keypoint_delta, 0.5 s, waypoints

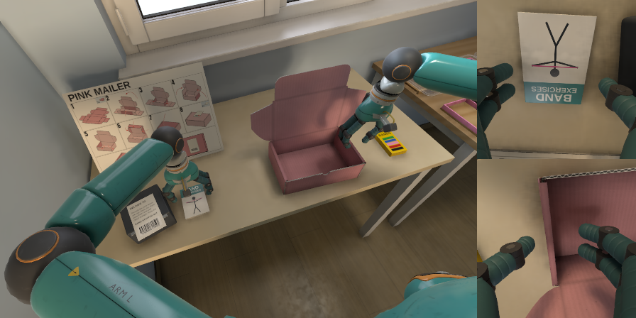R 303 542 477, -11 99 -1, -98 -11 -19, 44, tips 0 -31 145, 12 30 146, -12 30 146. L -194 623 368, -1 100 1, -95 0 -31, 88, tips 0 53 146, 12 -51 147, -12 -52 147. Base. Camera 657, -6 78 62, 100 8 0

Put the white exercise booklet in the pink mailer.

R500500500505500500496499499t500499500i500500500m500500500 L500521500495500499504500502t500500500i500499500m500499500 B500500500
